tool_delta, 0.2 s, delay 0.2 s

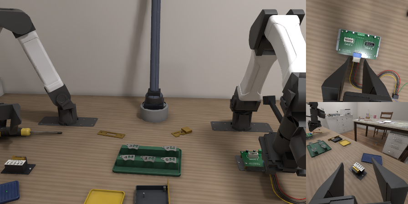R -396 363 728, 62 25 -74, -72 -18 -67, 75. L 298 427 657, 1 94 35, 100 2 -9, 38. Camera 484, 0 39 92, 100 0 0

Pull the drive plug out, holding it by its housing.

L487502519498510499500
